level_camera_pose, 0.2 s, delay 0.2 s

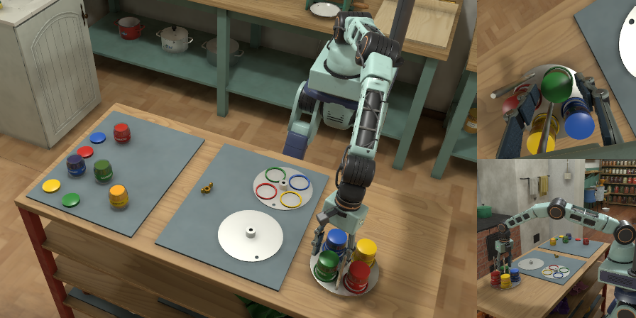R 272 1109 830, -11 99 -13, -78 0 63, 67. Base. Camera 1999, 2 68 73, 100 -3 0
R568777458489599487422500563067 B500500500

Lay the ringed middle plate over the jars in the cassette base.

R568763458490599487419500559067
